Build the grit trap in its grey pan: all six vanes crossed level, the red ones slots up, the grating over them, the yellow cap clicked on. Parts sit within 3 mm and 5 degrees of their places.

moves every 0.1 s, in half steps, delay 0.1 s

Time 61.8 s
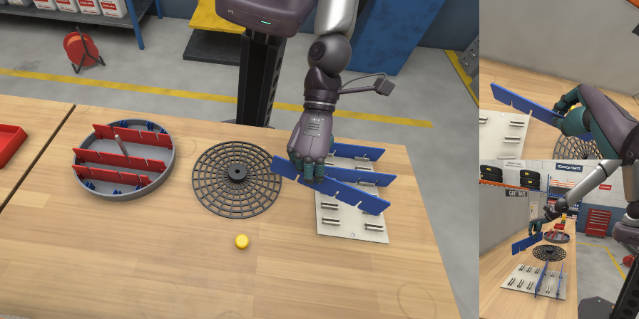C555 R543615322520596483454494411000t515539624i524554626m506553625r490541557l478541552e551504418

R376498549501540502500
R377498550500540500500
R377498550500540500500
R377498550500542500500
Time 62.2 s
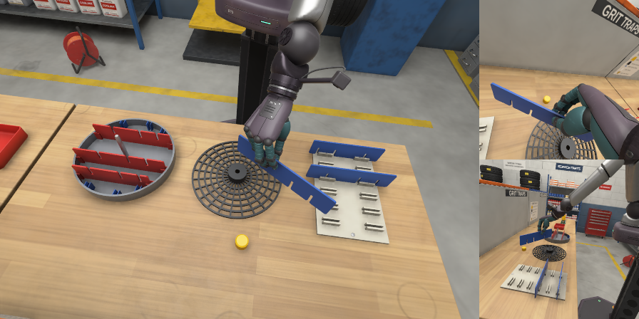C555 R523615329516597479435494424000t515539624i524554626m506553625r490542556l478541551e552504420

R377498550500542500500
R377498550501540502500
R379498549501540502500
R377498550500540500500
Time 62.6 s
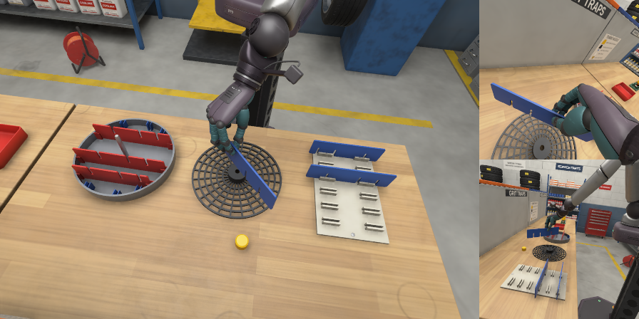C555 R498614339510596475416494445000t515539624i524554626m506553625r490542556l478541551e551504419

R379498549498542501500
R377498550500542500500e468510472
R379498549501540502500e462512471
R377496548500540500500
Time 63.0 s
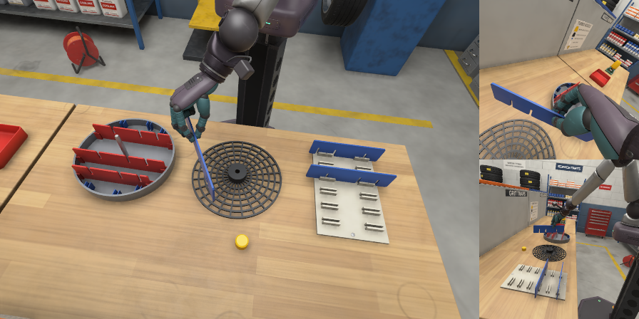C555 R476615347503596474405494468000t515539624i524554626m506553625r490542556l478541551e547506415

R376498549500540500500
R377498548500542500500
R380502548500540500500
R389516546500538500500
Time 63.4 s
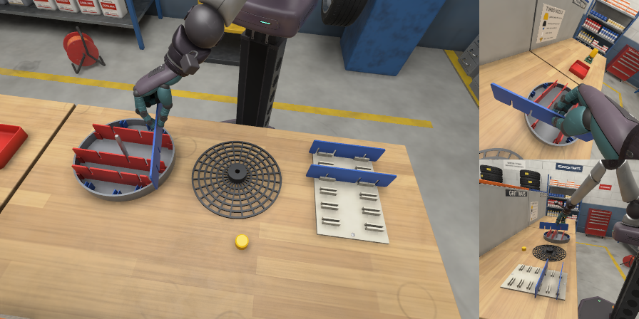C555 R454614355497597474400495493000t515539624i524554626m506553625r490542556l478541551e538508409

R402534541498532501500
R434548529500522503500
R465552517501512502500
R488536507
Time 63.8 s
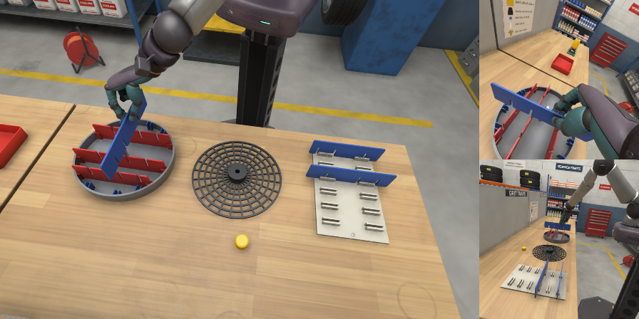C555 R436620362491597476401494513000t515539624i524554626m506553625r490542556l478541551e529515402

hold
hold
hold
R498510504496498501500
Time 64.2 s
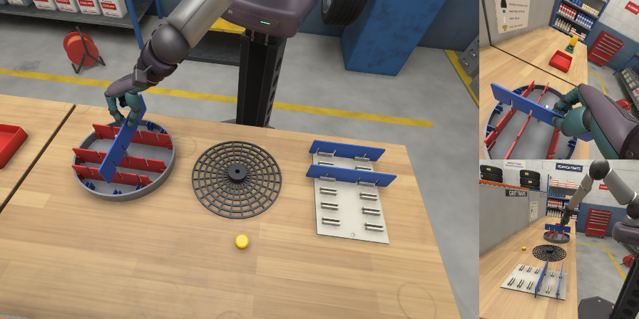C555 R434624363490597476401494515000t515539624i524554626m506553625r490542556l478541551e528519399

R498524504491498502500
R498532507
R498534504
R500540503
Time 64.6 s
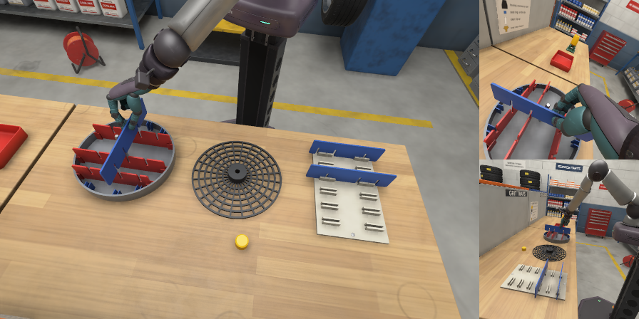C555 R434628363490596473401494515000t515539624i524554626m506553625r490542556l478541551e528521398

R498548501
R500554503
R500554503
R500548503
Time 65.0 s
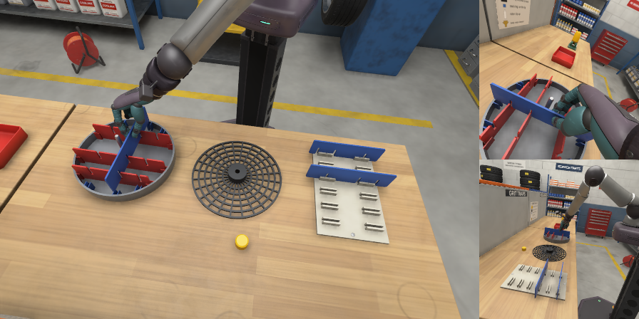C555 R434636363490596473401494515000t515539624i524554626m506553625r490542556l478541551e528528395

R500538503
R500522503
hold
hold
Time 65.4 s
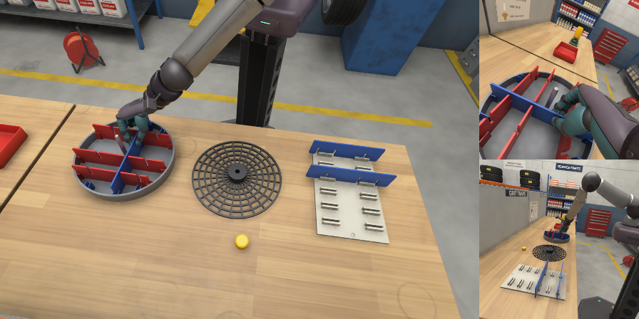C555 R434644363490596473401494515000t515539624i524553626m506553625r490542556l478541551e527535392

R500500503
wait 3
R500498503t501506498i499497499m500497499
R500496503t499500500i500499500m500499500
Rt500498500i500502500m500502500
R498492501t500496500i500504500m500504500
R498474501t500493500i501510500m500509500r500499502l500499502
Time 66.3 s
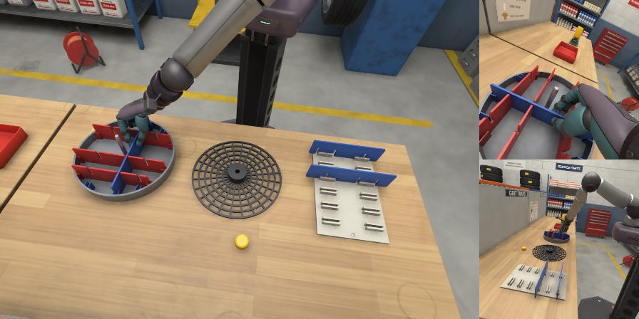C555 R434644363490596473401494515002t515537624i524554626m507554626r490542556l478541551e527535392

R500450503t500494500i500507500m500507500r501497503l500499504
R505420503500496500500t500497500r500499506l500499503
R519402505500494500500r500500504l501499505
R551410503502484499500r500499503
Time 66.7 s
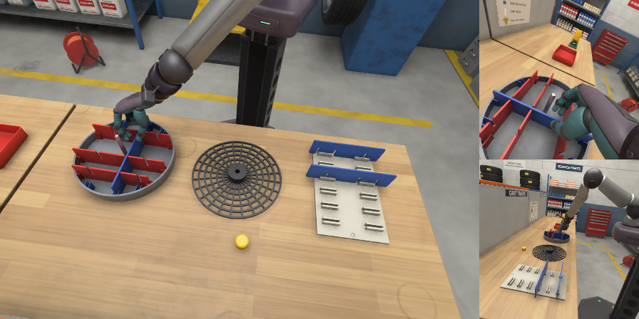C555 R434638363490596473401494515016t515531624i524562626m507562626r490540559l478540554e528528395

R586432503504474499500r500500502l501499503
R612458504507466499500r500500502l500500502
R622476504507462499500r500500502
R626490503507462499500r500500502l500500501
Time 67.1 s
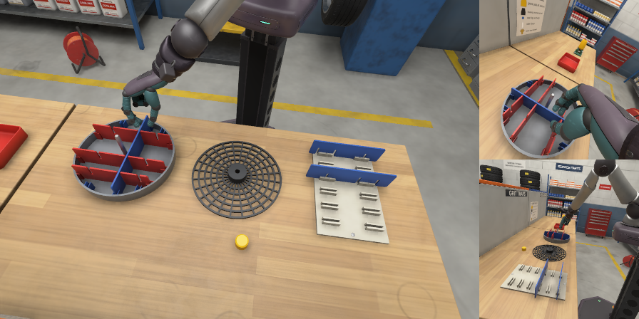C555 R445624363493596473400494503016t515531624i524563626m507562626r490540563l479539558e536514404

R626496503507462499500
R626500503506462501500
R626500503506462501500
R628500504507460502500
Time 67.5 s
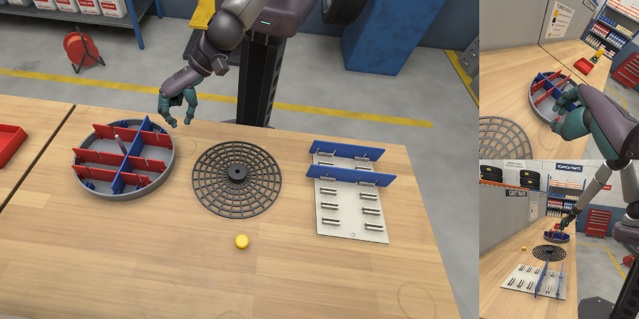C555 R468622363499597477402494479017t515531624i524563626m507562626r490540566l478539560e549509414

R626498503507460502500
R628498504507462502500
R626498503507462502500
R629500503507462502500
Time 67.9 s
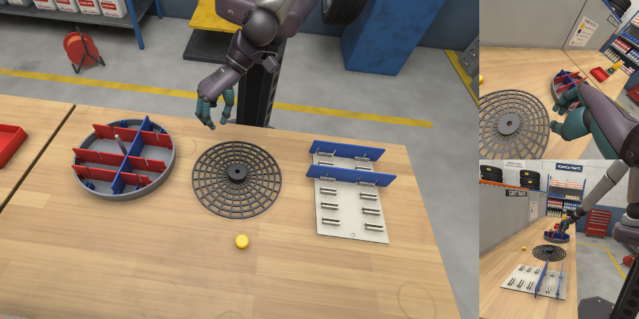C555 R494622364503598481412494454017t515531624i524563626m507562626r490540566l479539560e561507424

R628500501507460502500
R629500503505460503500
R626498503505462503500
R629498503505462503500
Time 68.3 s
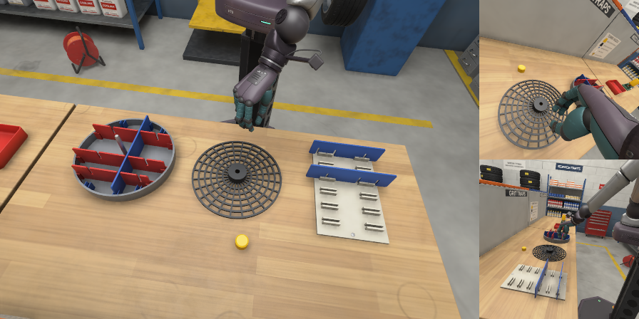C555 R518622364504599487426494433017t515531624i524563626m507562626r490540566l479539560e571506436

R629498503505462503500
R629498503504460505500
R628498501504460505500
R628500501504462505500
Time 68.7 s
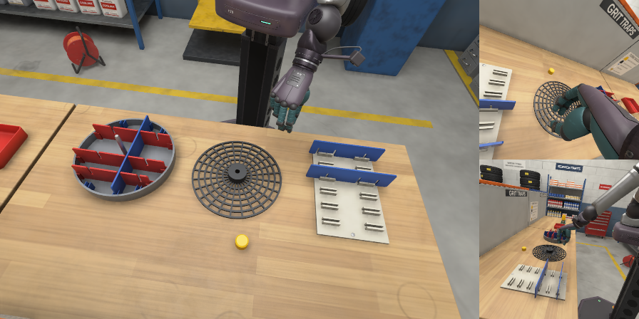C555 R541622364504599491444495417017t515531624i524563626m507562626r490540566l479539560e577506446

R626504503504462505500
R628510504502462506500
R625516504502462506500e521516517
R621528502502464506500e523526507
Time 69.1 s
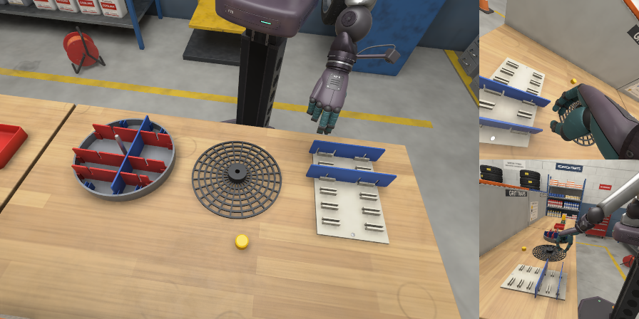C555 R564623364502600494465495406017t515531624i524563626m507562626r490540566l479539560e581507453

R608540502502468506500e526536497
R575550502501476504500
R545548503501486502500
R517532502500494500500
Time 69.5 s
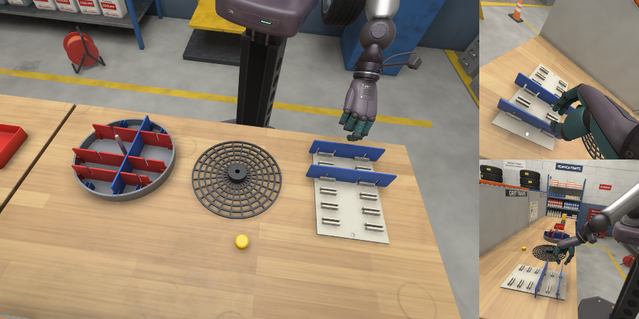C555 R584629365499600495485495401017t515531624i524563626m507562626r490540566l479539560e585513454

hold
hold
hold
R498500501
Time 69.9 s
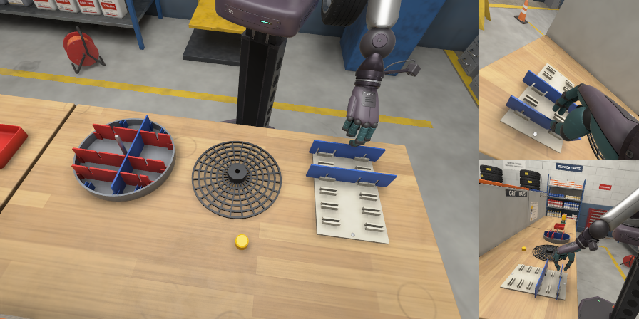C555 R586633365499600495488495401017t515531624i524563626m507562626r490540566l479539560e587517453

hold
R500512500
R500532500
R498550501t500505500i500494500m500494500
R498554501
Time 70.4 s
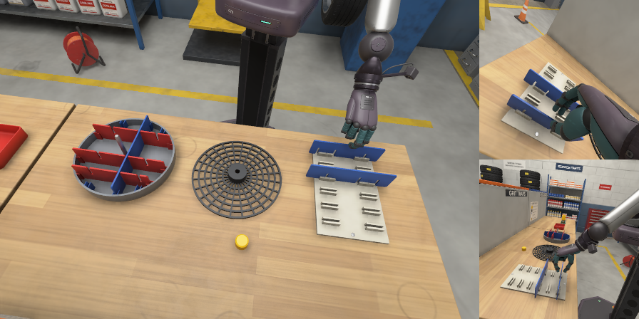C555 R587637365499600495488495401016t515531624i524562626m507562626r490540566l479539560e588519453

R498542501t500505500i500494500m500494500
Rt500504500i500494500m500494500
Rt500504500i500494500m500494500
Rt500504500i500495499
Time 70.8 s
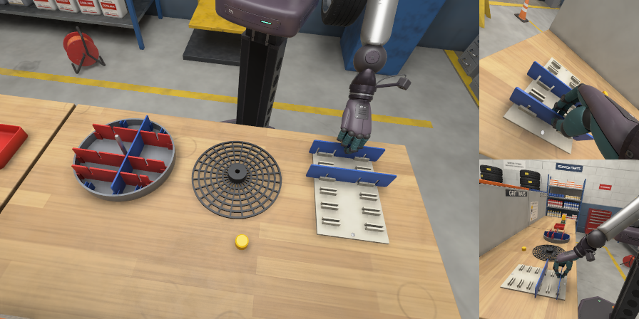C555 R587644364499600495488495401003t515537624i524555626m507555626r490540566l479539560e592526452

Rt500504499i499497499m499498499
R498500501t501510496i499496498m499497497r500501498l500500498
R497488500t502514494i498494497m499495496r500500497l501500497
R497464500m500494496r500500497
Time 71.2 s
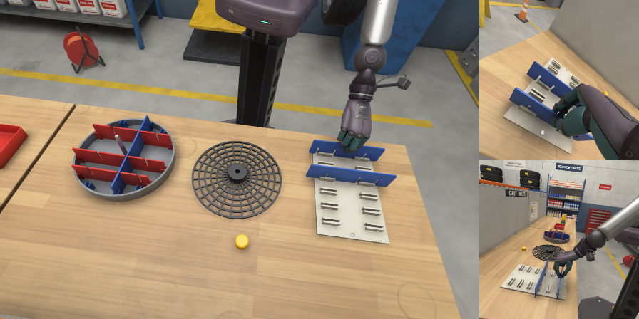C555 R587644365499600495488495401000t515538624i524553626m506553625r490540564l478539559e592526452

R498430501t501513496i498493497m500493497r500500497l501501497
R497400502r500500497
R481386502502494499500r500500497l500500498
R449392499502484499500r500500497l500500498
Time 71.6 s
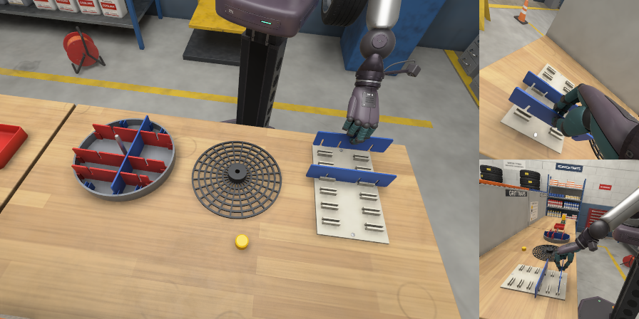C555 R586631364499600495488495401000t515538624i524553625m507553625r490540561l479540555e588517453

R414416494500474500500
R386442490500466500500r500501498l500501498
R373466490500460500500
R366478491500458500500e372442420
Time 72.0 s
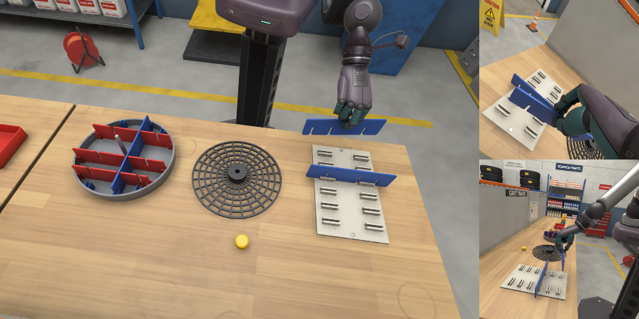C555 R571617363500600496504496400000t515538624i524553625m507553626r490541558l479540553e571499449

R364488492499456498500r499501499l500501499e370458421
R364492492499456498500
R364496492499456498500
R364498492500458500500r500501499l500500499e392498440
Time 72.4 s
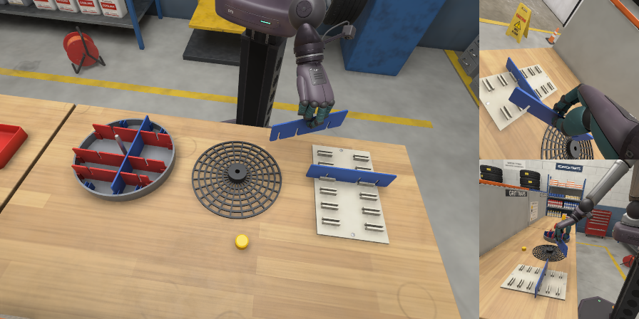C555 R547615361502600495531495405000t515538624i524553625m507553626r490542557l478542552e548490435

R363500493500458500500e410510443
R362500496500458500500e424520442
R361500494500456500500e429528441
R361498494500456500500e430536440
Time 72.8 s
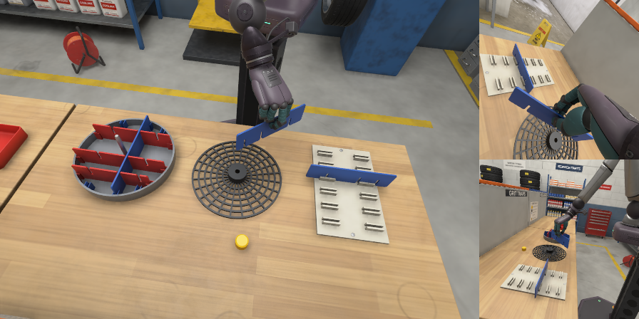C555 R523615359503600495555494417000t515538624i524553625m507553626r490542556l478542551e531491425

R361500494500456500500
R362500496502458499500
R364500495502458499500
R363498493500458500500
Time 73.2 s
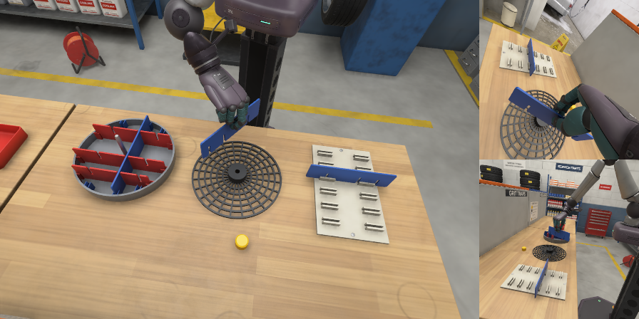C555 R498615357505600496575494434000t515538624i524553625m507553626r490542556l478542551e518498414

R363498493500458500500
R364500495500458500500
R365500493500458500500
R364500492499456498500
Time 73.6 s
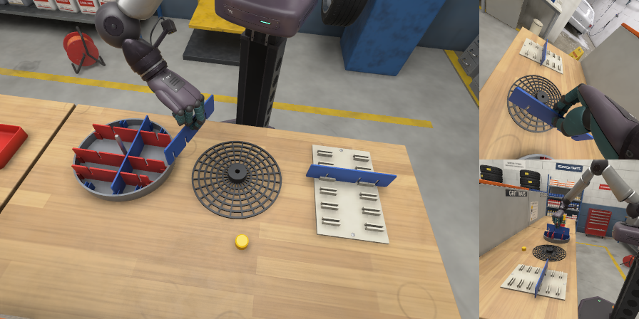C555 R477615356505600497588494453000t515538624i524553625m507553626r490542556l478542551e502509406

R370508493499458498500
R378526494500462500500
R408542496500470500500t502513495i499494498r500501500
R445552498498482501500
